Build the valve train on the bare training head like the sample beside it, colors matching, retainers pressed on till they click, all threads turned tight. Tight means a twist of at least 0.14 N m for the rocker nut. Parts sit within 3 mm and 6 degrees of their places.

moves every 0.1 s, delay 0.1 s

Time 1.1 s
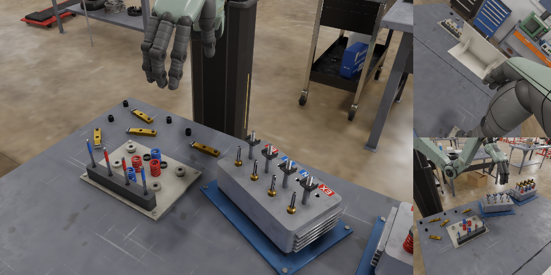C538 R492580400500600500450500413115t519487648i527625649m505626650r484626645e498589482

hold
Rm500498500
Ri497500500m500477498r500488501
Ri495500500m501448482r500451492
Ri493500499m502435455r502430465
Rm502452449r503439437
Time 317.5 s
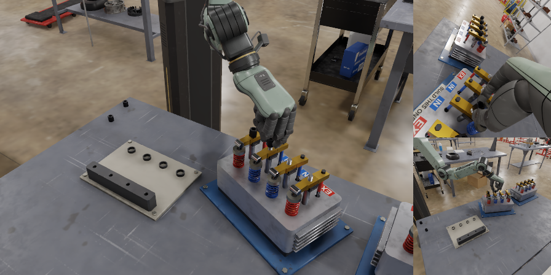C538 R534630409502600497563497422003t519541648i521572650m509554576r487552567e509603512

R500503500
Rt502510498
hold
hold
R500500500500508500500
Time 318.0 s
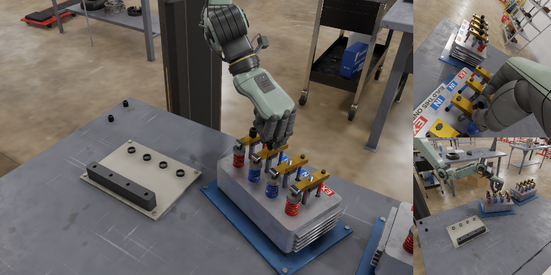C538 R534630409502600497563497422003t520541649i521572650m509554576r487552567e509603512

R500501500500518500500
R500501501500527500500
R500501500500533501500
R500501500500535501500
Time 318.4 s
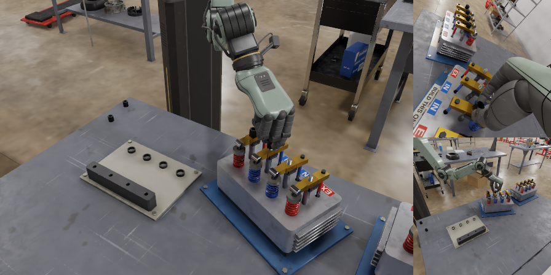C538 R534630409502600497542497409003t520541649i521572650m509554576r487552567e512606516

R500501500500536500500
R500501500500536500500
R501501500500536501500
R501501499500537501500
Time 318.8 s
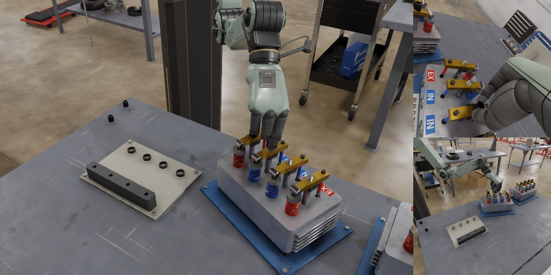C538 R534630410501600497489497401003t520541649i521572650m509554576r487552567e519608520

R500501499500538501500
R500501500500537501500
R500501499500530501500
R500501499501521501500
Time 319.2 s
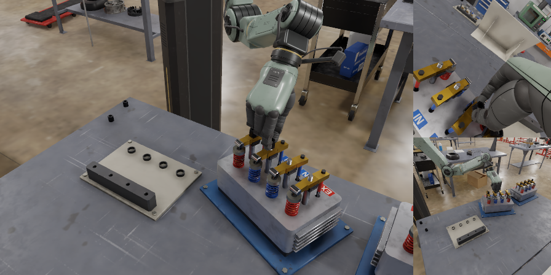C538 R535630410499600497437497423003t520541649i521572649m509554576r487552567e528603515

R499500500501511501500
hold
R499501499500500500500
hold
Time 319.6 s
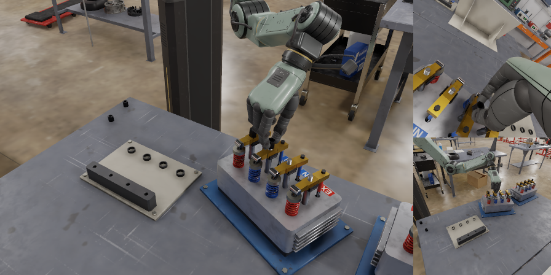C538 R535630410497600498422496437003t519541649i521572649m509554576r487552567e531600512

Rt501507498i501494498m500500501r500500501
Rt500498500i500502500m500500502r500499502
Rt500495500i501505500m500500503r500499503
Rt496497500i504504500m500500503r500499503
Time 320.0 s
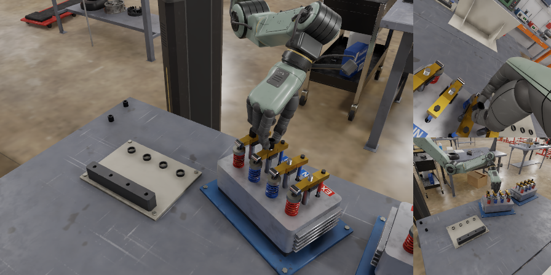C538 R535631410497600498422496437005t519539649i521573649m509554577r487551568e531600512

Rt490501500i509500500m500500503
Rt487506500i512495500m500500503r500500502
Rt488508500i510493500
Rt496508500i505493500m500500502r500500502
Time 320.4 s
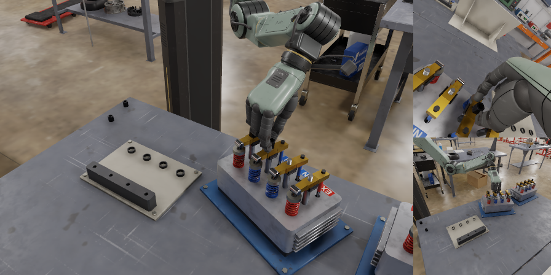C538 R534631409497600498423496437005t508539649i532573650m509554581r487551571e531600511

Rt503509499i498492499
Rt508510499i495491498
Rt509506499m500500501
Ri496495498r500500501
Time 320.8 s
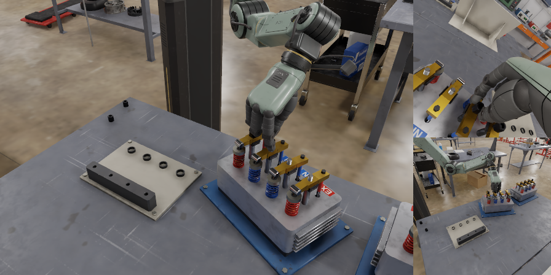C538 R534631410497600498423496437000t507547649i533566650m509554582r487551573e531600512

Rt508504499
Rt509505499i496495498m500500501
Rt509505498i495495497
Rt511506498i495496497
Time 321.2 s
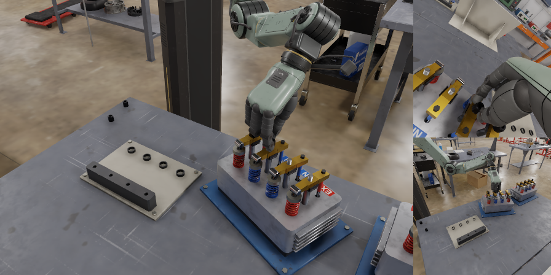C538 R534631410497600498423496437000t510544649i530568650m508554584r487551574e531600512

Rt511507498i495495497
R501499500t511508498i496494498
Rt510509498
Rt506500500i498501500
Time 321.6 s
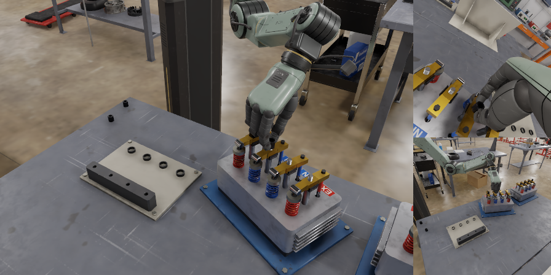C538 R534631410497600498423497437003t516541649i523571650m508554584r487551574e531600512

Rt504498500i499503500
Rt503496500i499505500
Rt499497499i501504499
Rt492500500i506501500
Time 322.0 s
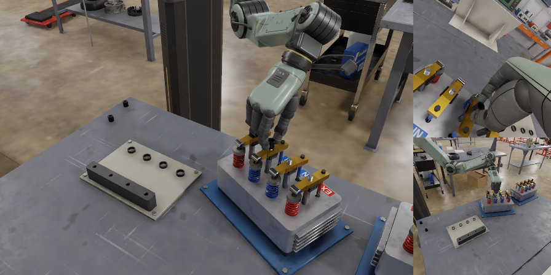C538 R535631410497600498423496437008t520537650i521575650m509554584r487551574e531600512

Rt487504500i512497500
Rt486508500i513493500
Rt492508499i508492499
Rt500509499i501492499
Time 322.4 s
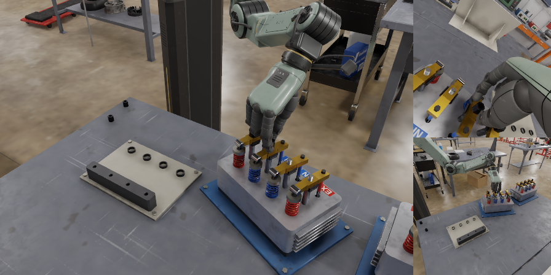C538 R535631410497600498423496437002t506541650i535571650m509554584r487551574e531600512

Rt506509499i495491498
Rt508509499i494491498
Rt508505500i496495499
Rt508505499
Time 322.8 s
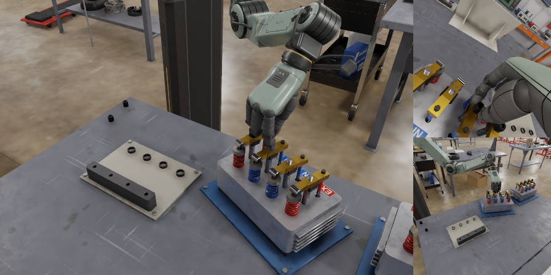C538 R535631410497600498423496437000t507547649i532566649m509554584r487551574e531600512

Rt509504499i497496498
Rt509505498i495495497
Rt510505498i494495497
Rt510506498i494495497
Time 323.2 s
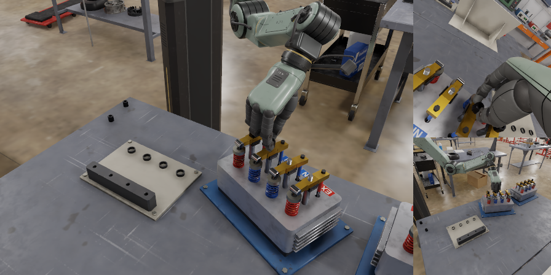C538 R534631410497600498423496437000t511543649i529569650m509554584r487551574e531600512

Rt510508498i495494498
Rt510509498
hold
Rt505499500i499502500
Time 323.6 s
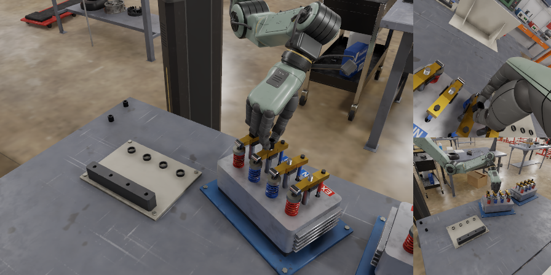C538 R535631410497600498423497437003t517540650i522571650m509554584r487551574e531600512

Rt503496499i499505499
Rt501496499
Rt495498500i504503500
Rt489502500i510499500
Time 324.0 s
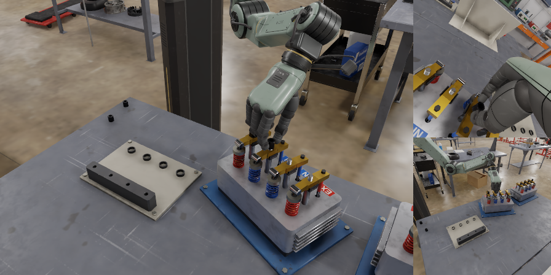C538 R535631409497600498423496437009t520537649i521575649m509554584r487551574e531600512

Rt485507500i513494500
Rt489509500i511492500
Rt496509500i504492500
Rt504509499i498492499
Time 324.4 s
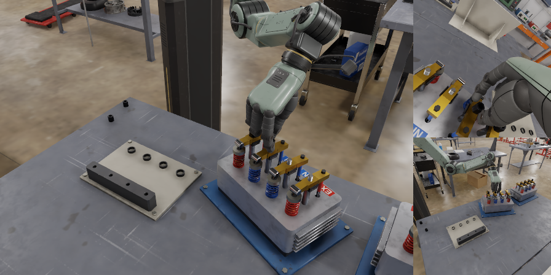C538 R535631410497600498423496437000t505542650i535570649m509554584r487551574e531600512

Rt508510499i494491498
Rt509506499i496494498
Ri496495498
Rt509504499i497496498
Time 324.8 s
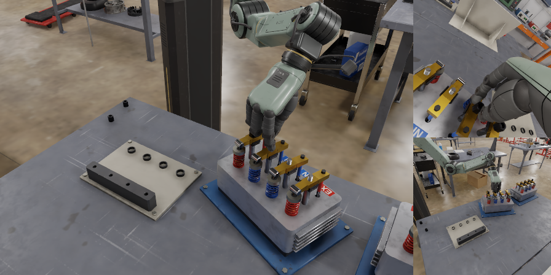C538 R535631410497600498423496437000t508546649i532566650m509554584r487551574e531600512

R500500500t509504499i496496498
Rt510505498i495496497
Rt511506498i495495497
Rt511507498i495494498
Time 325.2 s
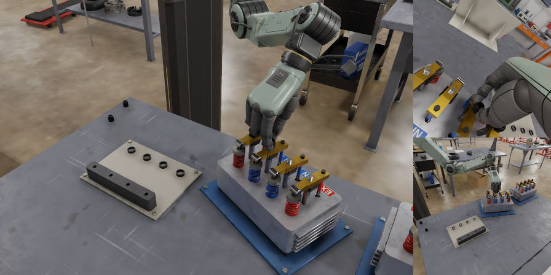C538 R534631410497600498423496437000t511543649i528569649m509554584r487551574e531600512

Rt511508498i496494498
hold
Rt505500500i498501500
Rt503497499i499504500
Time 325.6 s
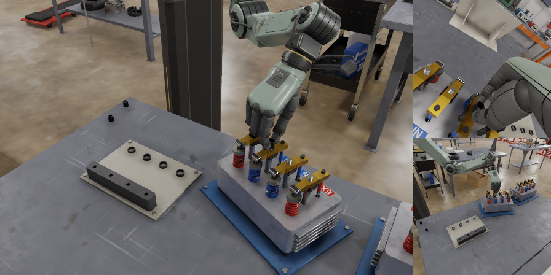C538 R535631410497600498423497437004t519540650i522571650m509554584r487551574e531600512

Rt502496499i499505500
Rt498498499i502504499
Rt491501500i508500500
Rt486505500i512496500
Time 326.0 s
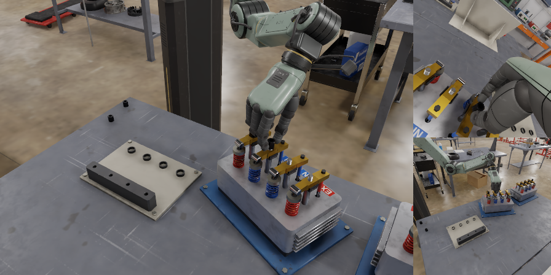C538 R535631410497600498423496437009t519536649i522576649m509554584r487551574e531600512

Rt486508500i512493500
Rt493508500i506493500
Rt501509500i500492499
Rt507509499i495491498
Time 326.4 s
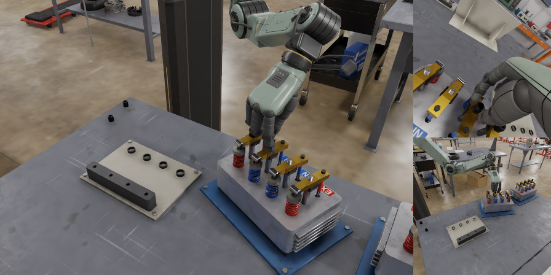C538 R535631410497600498423496437000t505544649i535569650m509554584r487551574e531600512

Rt508509499i495491498
Rt508505499i496495498
Rt509504499i497495498
Rt509504499i496496498
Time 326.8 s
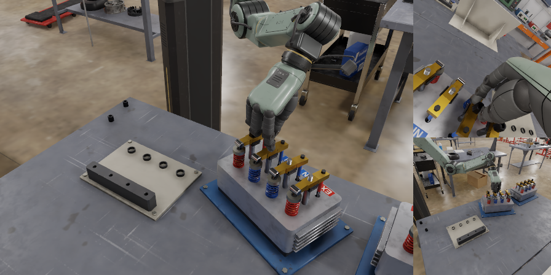C538 R535631410497600498423496437000t508546649i532567650m509554584r487551574e531600512

Rt510505499i496496498
Rt510506498i495495497
Rt511507498i495495497
Rt511507497i495494497
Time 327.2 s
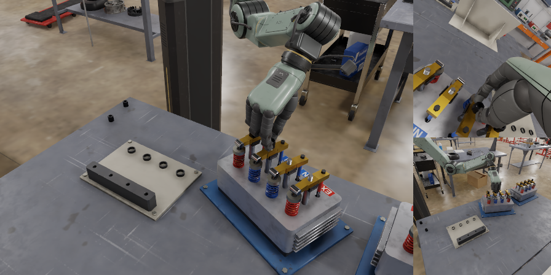C538 R534631410497600498423496437001t512542649i527570650m509554584r487551574e531600512

hold
Rt509510497
Rt504499500i499503500
Rt503496500i499506500
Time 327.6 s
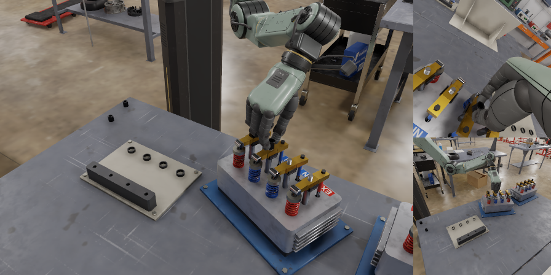C538 R535631410497600498423497437004t519540649i522571649m509554584r487551574e531600512

Rt500496500i500505500
Rt493499500i505502500
Rt487503500i511497500
Rt485507500i513493500
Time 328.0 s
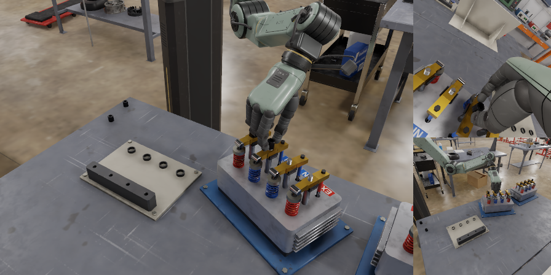C538 R535631410497600498423496437009t517536649i524576649m509554584r487551574e531600512

Rt490508500i509492500
Rt498509499i502492499
Rt506510499i497492498
Rt509510499i495491498
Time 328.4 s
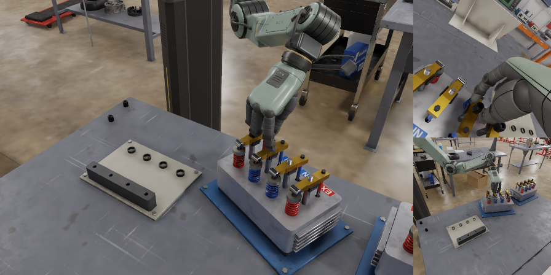C538 R535631410497600498423496437000t505546649i535567649m509554584r487551574e531600512

Rt509505500i496495499
hold
Rt509504499i496496498
Rt509505498i495496497
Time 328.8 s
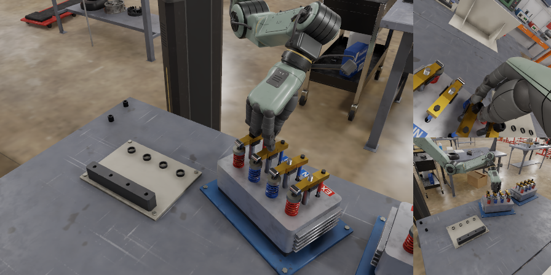C538 R534631410497600498423496437000t509545650i532567650m509554584r487551574e531600512

Rt510505498i495496497
Rt511506498i495495498
R500500500t511507498i495494498
Rt511508498
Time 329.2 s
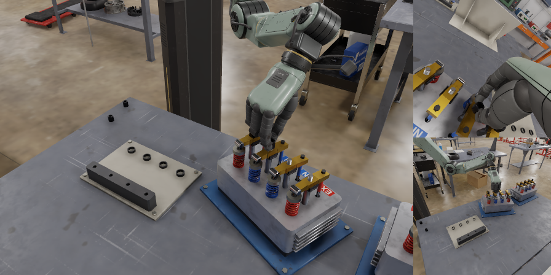C538 R534631410497600498423496437002t513541649i526570650m509554584r487551574e531600512

hold
Rt504500499i498502500
Rt503497499i499505500
Rt502497499
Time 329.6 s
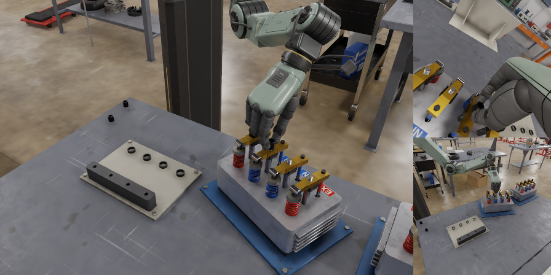C538 R534631410497600498423497437005t519539650i521572650m509554584r487551574e531600512

Rt496498500i503503500
Rt490501500i509500500
Rt485505500i512495500
Rt487508500i511493500
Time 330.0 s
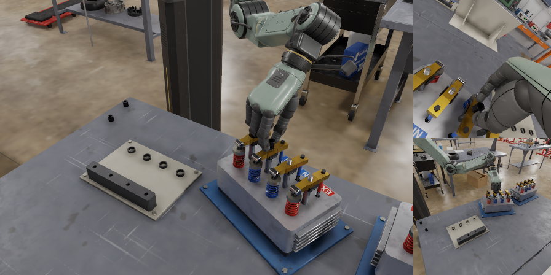C538 R534631410497600498423496437008t514537649i527575650m509554584r487551574e531600512

Rt494509500i505492499
Rt503509499i499492498
Rt508510499i495491498
Rt509506500
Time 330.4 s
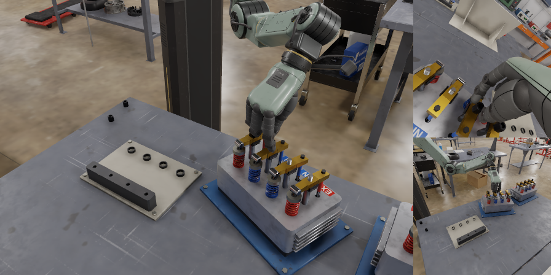C538 R534631410497600498423497437000t506547649i534566649m509554584r487551574e531600512

Rt508504500i496495499
Rt509504499i497496498
Rt509505499i496496498
Rt510505498i496496497
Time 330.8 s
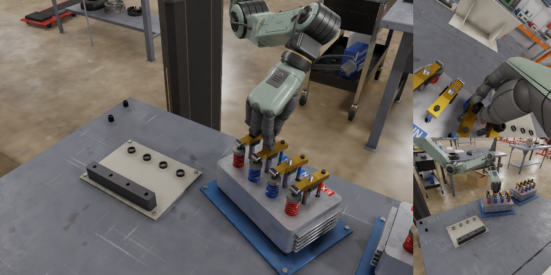C538 R534631410497600498423496437000t509545649i531567650m509554584r487551574e531600512

Rt510506498i494495497
Rt511506497i495495497
Rt511508498i495494498
hold
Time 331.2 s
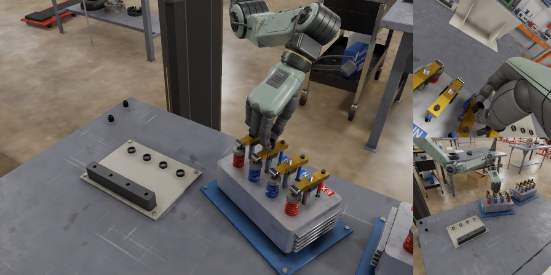C538 R534631410497600498423497437002t514541649i524570649m509554584r487551574e531600512

Rt505500500i498501500
Rt503498500i499503500
Rt502496499i499505500
Rt499497500i501504500
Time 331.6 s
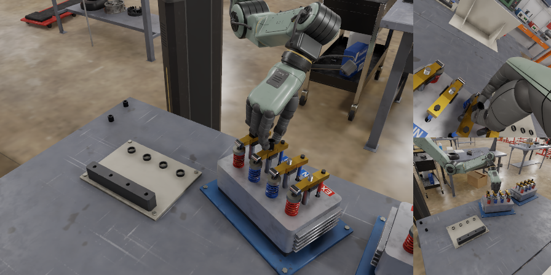C538 R535631410497600498423496437006t520538650i521573650m509554584r487551574e531600512

Rt493500500i507501500
Rt487504500i512497500
Rt486508500i513493500
Rt492508499i508493499
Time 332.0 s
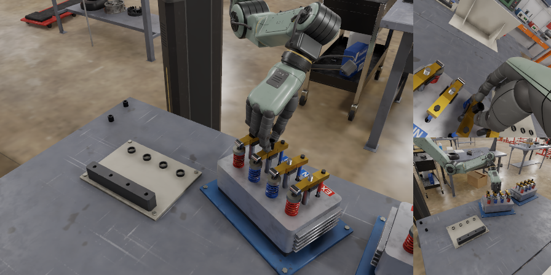C538 R534631410497600498423496437007t510538650i530574650m509554584r487551574e531600512

Rt500509499i501492499
Rt507510499i496491498
Rt508509499i495491498
Rt508505500i496495499
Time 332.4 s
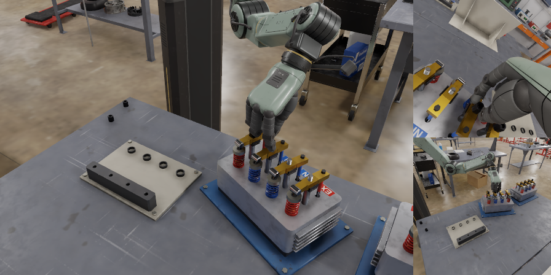C538 R534631410497600498423496437000t507547649i533566649m509554584r487551574e531600512

Rt508504499i496495498
Rt509504499i496496498
Rt509505498i495496497
Rt510506498i495495497
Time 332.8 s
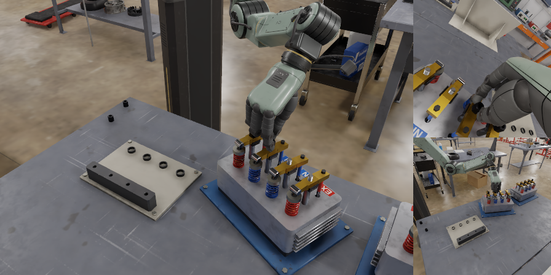C538 R534631410497600498423496437000t510544649i530568650m509554584r487551574e531600512

Rt511506498i495495498
Rt511507498i495494498
hold
Rt508510497
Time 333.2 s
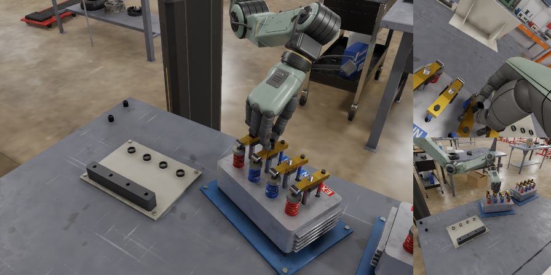C538 R534631410497600498423497437003t516540649i523571650m509554584r487551574e531600512

Rt504499500i499502500
Rt503497500i499505500
Rt501497500i499505500
Rt495498500i504503500
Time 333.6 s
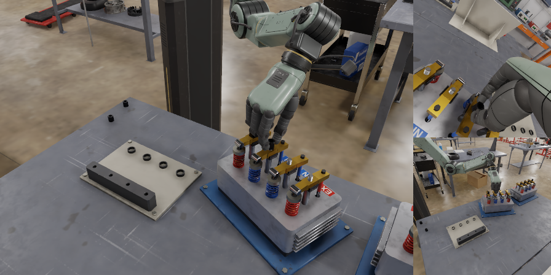C538 R535631410497600498423496437007t520538650i521574650m509554584r487551574e531600512

Rt489502500i510499500
Rt485506500i513494500
Rt489509499i510492499
Rt497509499i504492499
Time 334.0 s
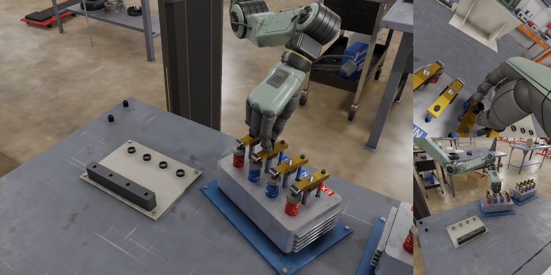C538 R534631410497600498423496437004t507540650i533572650m509554584r487551574e531600512

Rt504509499i498492498
Rt508509499i495491498
Rt509505500i496494499
Ri496495499
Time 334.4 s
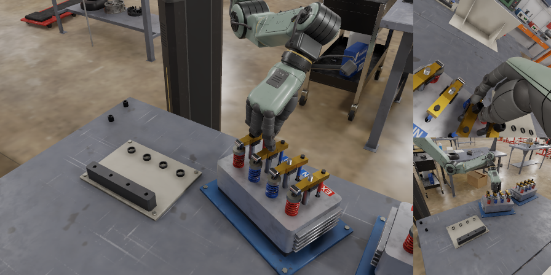C538 R535631410497600498423496437000t507547649i533566649m509554584r487551574e531600512

Rt508504499i496496498
R500501500t509505498i496496497
Rt509505498i495496497
Rt511506498i495495498
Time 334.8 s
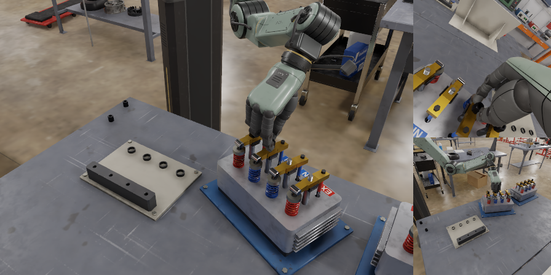C538 R534631410497600498423496437000t510544649i529568649m509554584r487551574e531600512

Rt511507498i495494498
Ri496494498
Rt509509497
Rt505500500i498502500
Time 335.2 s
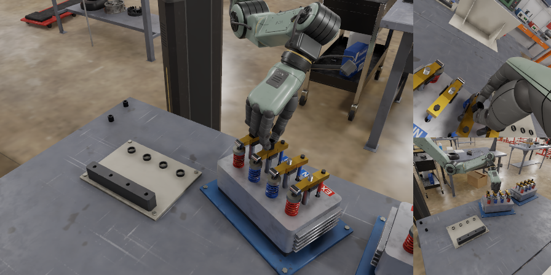C538 R534631410497600498423496437003t516540650i523571650m509554584r487551574e531600512

Rt504498500i499504500
Rt502496500i499505500
Rt498498500i502504500
Rt491500500i507501500
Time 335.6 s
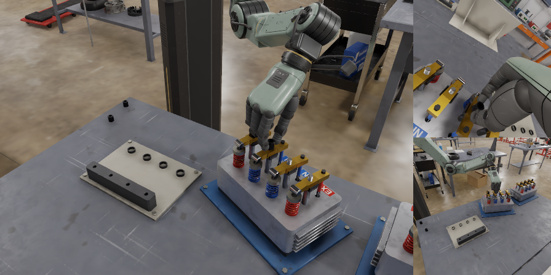C538 R534631410497600498423496437008t520537650i521575650m509554584r487551574e531600512

Rt486505500i512496500
Rt486508500i512493500
Rt493508499i507492499
Rt501509499i500492499
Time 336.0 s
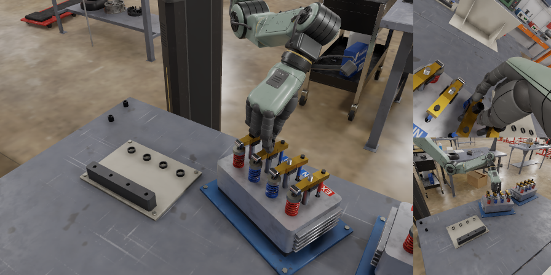C538 R534631410497600498423496437002t505541650i534571650m509554584r487551574e531600512

Rt507509499i495491498
Rt508509499i495491498
Rt508505500i496495499
Rt509504499i497495498
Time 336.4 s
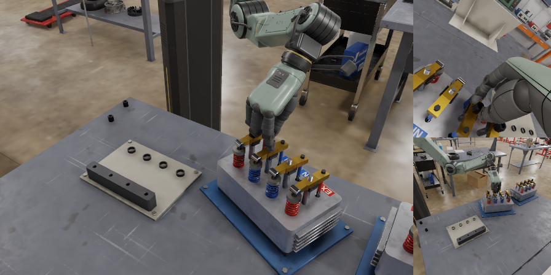C538 R534631410497600498423496437000t507547649i532566650m509554584r487551574e531600512

Rt509504499i496496497
Rt509505498i495495497
Rt510506498i495495497
Rt511506498i495494498
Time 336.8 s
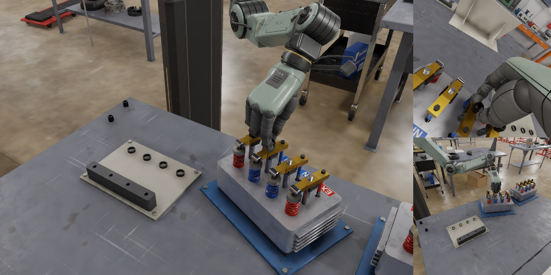C538 R534631410497600498423496437000t511543649i528569650m509554584r487551574e531600512

Rt511507498i496494498
Ri497493498
Rt508510497
Rt504499500i498503500
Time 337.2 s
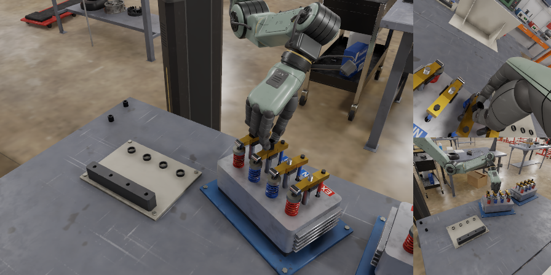C538 R534631410497600498423497437003t518540650i522571650m509554584r487551574e531600512

Rt503496500i499506500
Rt500496500
Rt494499500i506502500
Rt488503500i511497500
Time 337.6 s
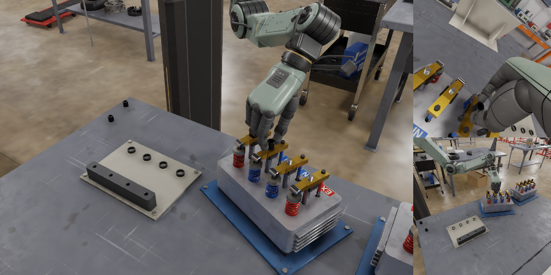C538 R534631410497600498423496437010t520536650i521576650m509554584r487551574e531600512

Rt485507499i513493499
Rt490508499i509492499
Rt498509499i502493499
Rt505509500i497492499
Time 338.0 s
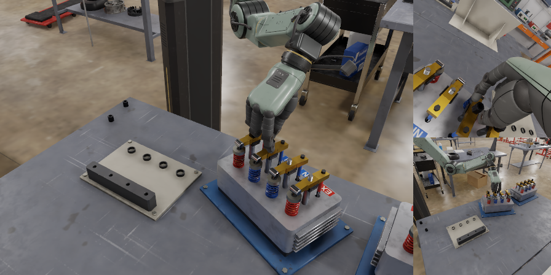C538 R534631410497600498423496437000t505543649i535569649m509554584r487551574e531600512

Rt508509499i495491498
Rt508505500i496494499
Rt508504499i496495498
Rt509504500i496495498
